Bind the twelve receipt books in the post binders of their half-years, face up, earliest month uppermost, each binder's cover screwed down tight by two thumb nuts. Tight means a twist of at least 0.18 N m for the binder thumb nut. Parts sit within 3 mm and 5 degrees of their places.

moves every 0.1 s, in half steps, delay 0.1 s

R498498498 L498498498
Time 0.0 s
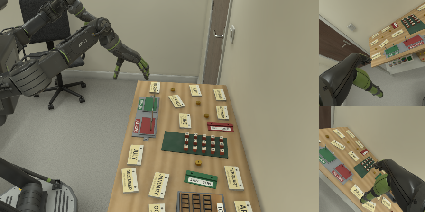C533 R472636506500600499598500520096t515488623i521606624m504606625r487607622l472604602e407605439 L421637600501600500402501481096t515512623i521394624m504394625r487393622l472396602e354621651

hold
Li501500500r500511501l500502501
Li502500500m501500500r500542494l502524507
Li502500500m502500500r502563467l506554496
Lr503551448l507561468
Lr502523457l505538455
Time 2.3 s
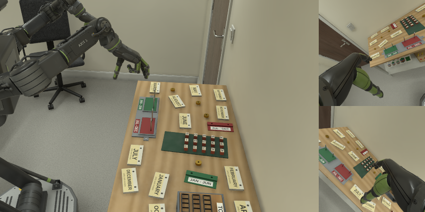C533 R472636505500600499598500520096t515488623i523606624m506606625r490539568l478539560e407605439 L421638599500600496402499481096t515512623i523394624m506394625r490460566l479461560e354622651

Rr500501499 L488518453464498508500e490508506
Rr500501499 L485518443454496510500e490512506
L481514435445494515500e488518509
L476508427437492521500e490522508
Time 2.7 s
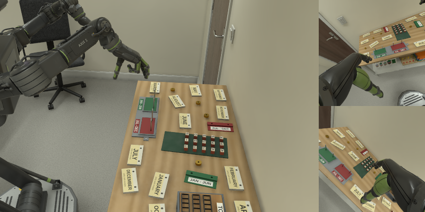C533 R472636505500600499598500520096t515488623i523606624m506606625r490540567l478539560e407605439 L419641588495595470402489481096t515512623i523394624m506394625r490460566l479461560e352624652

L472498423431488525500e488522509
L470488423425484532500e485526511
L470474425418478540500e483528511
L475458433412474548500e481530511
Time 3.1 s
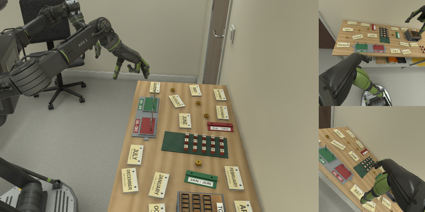C533 R472636505500600499598500520096t515488623i523606624m506606625r490540566l478539560e407605439 L413641570484567428409462486096t515512623i523394624m506394625r490460566l479461560e350628654

L483444445407470557500e478524509
L496430462403466565500e476524509
L509420480401464573500e478518507
L524416499402462579500
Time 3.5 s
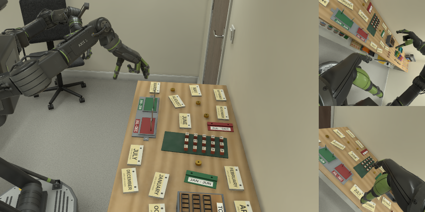C533 R472636505500600499598500520096t515488623i523606624m506606625r490540566l478539560e407605439 L410627558489500401433426507096t515512623i523394624m506394625r490460566l479461560e345633656

L539416518402464583500
L548422534400466585500
L556434549398466589500
L559452563398470589500
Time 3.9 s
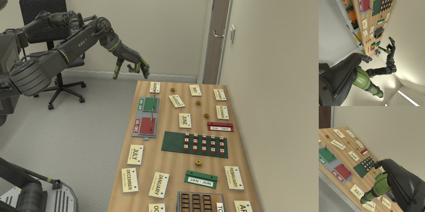C533 R472636506500600499598500520096t515488623i523606624m506606625r490540566l478539560e407605439 L420607562534439428475420555096t515512623i523394624m506394625r490460566l479461560e342636658

L562476573398470589500
L558504577398472589500
L550530580398470589500
L542556578398470587500
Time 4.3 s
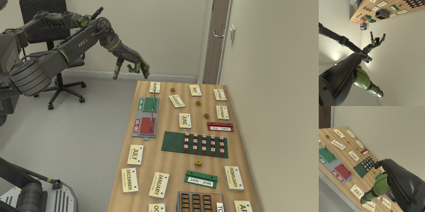C533 R472636505500600499598500520096t515488623i523606624m506606625r490540566l478539560e407605439 L435602579585448488497473596096t515512623i523394624m506394625r490460566l479461560e339636658

L527574571402468583500
L513588563408464579500
L499596554414462576500e494498500
L482600545417460572500e494498500
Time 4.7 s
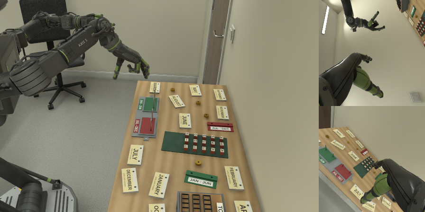C533 R472636506500600499598500520096t515488623i523606624m506606625r490540566l478539560e407605439 L442620597596514526471536589096t515512623i523394624m506394625r490460566l479461560e337637659

L468600536425456568500e496498500
L457596528435456563500e496498500
L449588523443456559500e496498500
L445580517451456554500e498498500
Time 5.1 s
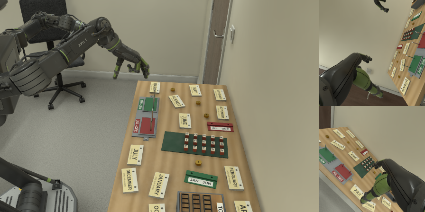C533 R472636506500600499598500520096t515488623i523606624m506606625r490540566l478539560e407605439 L436645605564572526426549547096t515512623i523394624m506394625r490460566l479461560e335636659

L442570511458458548500
L440558507466462544500
L442548505474466539500
L448538505480470533500
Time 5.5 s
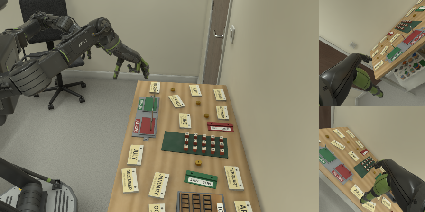C533 R472636506500600499598500520096t515488623i523606624m506606625r490540566l478539560e407605439 L422662608527595512404527507096t515512623i523394624m506394625r490460566l479461560e334636659

L456530502485474529500
L464522502489478523500
L472514499493484516500
L480508499496490510500
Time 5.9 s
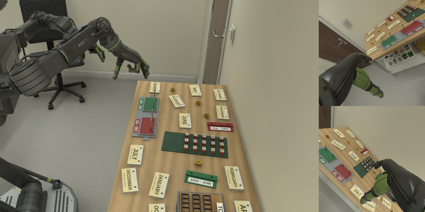C533 R472636506500600499598500520096t515488623i523606624m506606625r490540566l478539560e407605439 L412669608505600502401505485096t515512623i523394624m506394625r490460566l479461560e334637659

L490502498498496506500
hold
hold
hold
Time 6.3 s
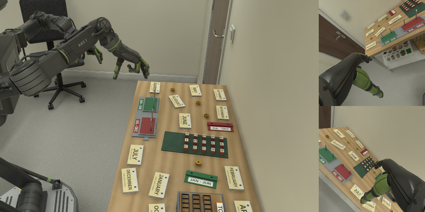C533 R472636506500600499598500520096t515488623i523606624m506606625r490540566l478539560e407605439 L409671608500600500402500480096t515512623i523394624m506394625r490460566l479461560e334637659

hold
L498496498
hold
L498496498
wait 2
L498498498
B502501499
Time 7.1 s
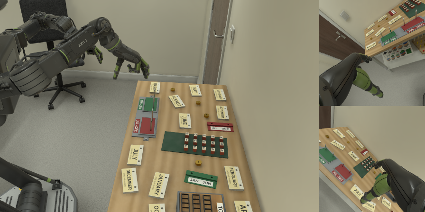C533 R472636506500600499598500520096t515488623i523606624m506606625r490540566l478539560e407605439 L409670608500600500402500481096t515512623i523394624m506394625r490460566l479461560e334636659

B508502496
B517504492
B527507488
B536509485
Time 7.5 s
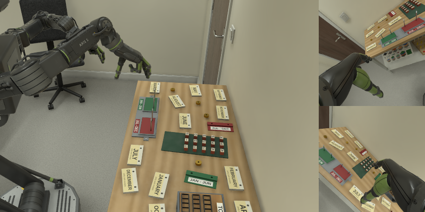C533 R475635505500600500598500518096t515488623i523606624m506606625r490540566l478539560e409605439 L414670608500600500402500482096t515512623i523394624m506394625r490460566l479461560e339636660

B543510482
B548512479
B552513476
B555513475
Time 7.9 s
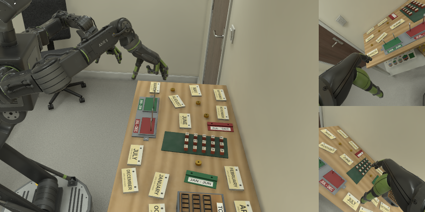C533 R493636505500600499599500512096t515488623i523606624m506606625r490540566l478539560e421605443 L438670612500600500401500488096t515512623i523394624m506394625r490460566l479461560e362636667

B557513475
B557514475
B555513475
B551512477
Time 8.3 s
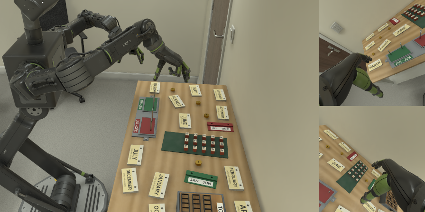C533 R514636502500600499600500505096t515488623i523606624m506606625r490540566l478539560e437605446 L467670613499600500400499495096t515512623i523394624m506394625r490460566l479461560e395636674

B546511480
B540510482
B532508485
B524506489
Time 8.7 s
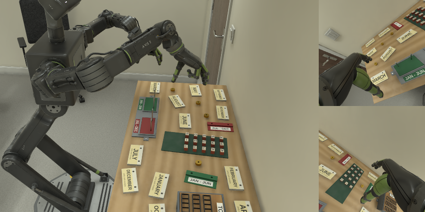C533 R530636499500600499600500499096t515488623i523606624m506606625r490540566l478539560e450605447 L490670612499600500400499501096t515512623i523394624m506394625r490460566l479461560e423636678

B515504494
B507502497
hold
hold
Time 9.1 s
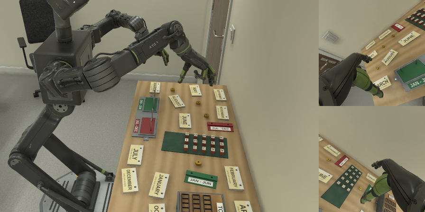C533 R534636498500600499600500497096t515488623i523606624m506606625r490540566l478539560e455605447 L496670612499600500400499503096t515512623i523394624m506394625r490460566l479461560e433636679

hold
L502500498
hold
hold
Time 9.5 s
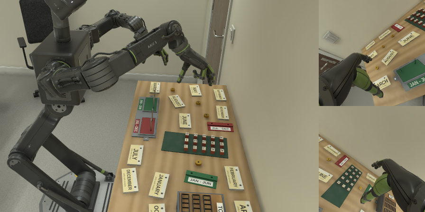C533 R534636498500600499600500497096t515488623i523606624m506606625r490540566l478539560e455605447 L496670612500600500400500503096t515512623i523394624m506394625r490460566l479461560e434636678

hold
hold
R486508491t500505501i500493501m500494500 L505502484t500495501i500508501m500506500
R473522479500498500500t500512501i500487501m500488500 L518508467t500488501i500513501m500512500
